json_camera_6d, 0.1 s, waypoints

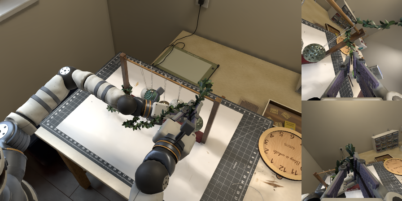R 111 20 641, 47 -60 65, 80 60 -3, 6. L 140 62 864, 96 21 19, 21 -9 -97, 6. Camera 975, 0 -62 -79
{"right": {"position": [0.111, 0.020, 0.641], "rotation": [0.368, -0.534, -0.761, 0.800, 0.599, -0.033], "gripper": 0.006}, "left": {"position": [0.140, 0.062, 0.864], "rotation": [0.182, -0.974, 0.132, 0.215, -0.092, -0.972], "gripper": 0.006}}

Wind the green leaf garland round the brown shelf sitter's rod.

{"right": {"position": [0.115, 0.050, 0.639], "rotation": [0.290, -0.584, -0.758, 0.833, 0.544, -0.100], "gripper": 0.000}, "left": {"position": [0.137, 0.047, 0.835], "rotation": [0.143, -0.886, 0.442, 0.248, -0.401, -0.882], "gripper": 0.000}}
